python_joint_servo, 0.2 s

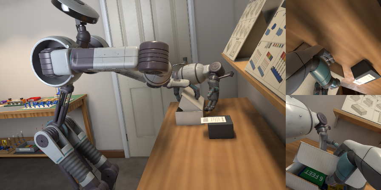R joints 114 13 -110 117 23 -85 124, 637 194 122, 31 23 -92, 95 -6 30, 75, tips 22 6 153, 30 99 154, 6 103 154. L joints 76 36 -41 71 97 -103 102, 750 180 95, -35 -92 -18, 10 -22 97, 69, tips 21 -13 153, 30 -102 155, 6 -103 154. Torso joints 448. Base. Camera 706 -1168 495, -24 94 -23, 97 22 -13
right.servo_j([1.997, 0.226, -1.914, 2.044, 0.393, -1.487, 2.162])
right.gripper.move(0.075)
right.move_thumb(0.022, 0.006, 0.153)
right.move_index(0.030, 0.099, 0.154)
right.move_middle(0.006, 0.103, 0.154)
left.servo_j([1.327, 0.632, -0.718, 1.239, 1.691, -1.806, 1.772])
left.gripper.move(0.069)
left.move_thumb(0.021, -0.013, 0.153)
left.move_index(0.030, -0.102, 0.155)
left.move_middle(0.006, -0.103, 0.154)
torso.move(0.448)
base.move(0.000, 0.000, 0.000)

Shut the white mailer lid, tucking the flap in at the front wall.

right.servo_j([1.998, 0.227, -1.912, 2.040, 0.404, -1.481, 2.156])
right.gripper.move(0.073)
right.move_thumb(0.022, 0.008, 0.153)
right.move_index(0.030, 0.098, 0.154)
left.servo_j([1.328, 0.632, -0.719, 1.238, 1.692, -1.807, 1.773])
left.move_middle(0.005, -0.103, 0.154)
